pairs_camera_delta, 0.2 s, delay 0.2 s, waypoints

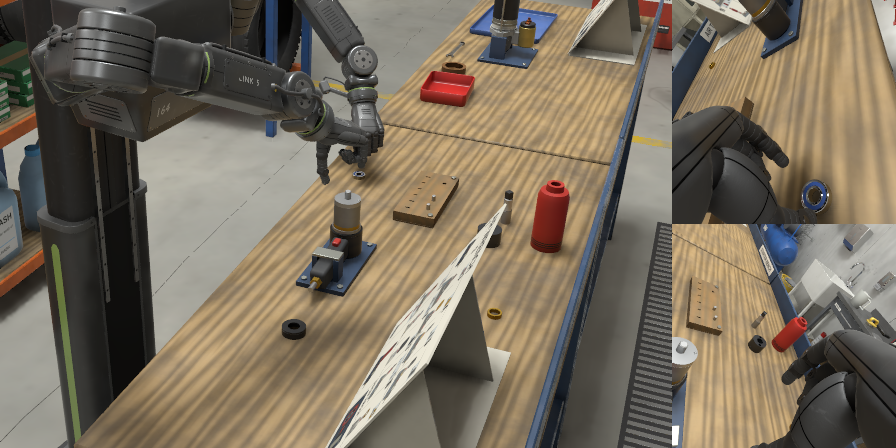R 12 -87 1530, 7 80 60, 83 -38 41, 38, tips 12 5 104, 13 73 106, 6 36 62, -8 34 55, -18 33 50. L 50 -141 2048, -4 87 49, -20 -49 85, 25, tips 13 -13 104, 13 -65 105, 5 -37 63, -8 -34 56, -18 -33 50. Base. Camera 920, 4 -87 -49

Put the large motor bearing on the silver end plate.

R: position x=+0 y=+0 z=+0 grip=+1 thumb thumb_x=+0 thumb_y=+0 thumb_z=+0 index index_x=+0 index_y=+0 index_z=+0 middle middle_x=+0 middle_y=+0 middle_z=+0 ring ring_x=+0 ring_y=+0 ring_z=-1 little little_x=+0 little_y=+0 little_z=-1 | L: position x=+0 y=+5 z=+3 grip=-1 thumb thumb_x=+0 thumb_y=+0 thumb_z=+0 index index_x=-1 index_y=+0 index_z=+0 middle middle_x=+0 middle_y=+0 middle_z=-1 ring ring_x=+0 ring_y=+0 ring_z=+0 little little_x=+0 little_y=-1 little_z=-1 | base forward=+0 left=+0 turn_left=+0.0
